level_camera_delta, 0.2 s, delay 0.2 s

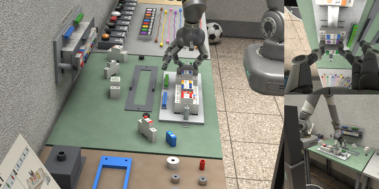R 214 732 1729, 2 98 22, -100 0 9, 37, tips 0 -32 175, 30 94 176, 0 28 177, -30 95 176. Camera 837, 2 45 89, 100 -4 0

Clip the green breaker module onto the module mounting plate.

R499506499500499500485t500531488i500500500m500454477r500500500
